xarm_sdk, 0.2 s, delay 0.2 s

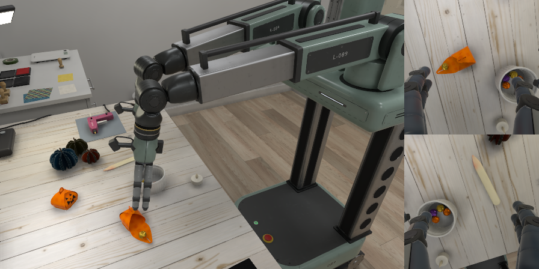R 693 -55 104, 18 -10 -98, -25 -97 5, 126, tips 0 -76 145, 12 74 147, -12 74 147. L 739 128 105, 21 0 -98, -24 -97 -6, 126, tips 0 75 145, 12 -74 147, -12 -74 147. Camera 826 706 623, -34 -76 -55, -91 41 -1
right.set_servo_cartesian([692.6, -54.5, 104.4, 177.2, -11.6, -13.9])
right.set_gripper_position(850)
right.move_thumb(0.0, -75.5, 145.2)
right.move_index(11.5, 73.7, 146.7)
right.move_middle(-11.5, 73.7, 146.7)
left.set_servo_cartesian([739.3, 128.1, 104.8, -176.7, -11.9, -14.8])
left.set_gripper_position(850)
left.move_thumb(0.0, 75.0, 145.4)
left.move_index(11.5, -74.1, 146.5)
left.move_middle(-11.5, -74.1, 146.5)

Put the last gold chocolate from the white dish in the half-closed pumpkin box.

right.set_servo_cartesian([686.8, -67.3, 106.3, 176.9, -10.0, -15.9])
right.move_thumb(0.0, -75.7, 145.2)
left.set_servo_cartesian([738.4, 113.7, 106.7, -176.9, -9.8, -16.8])
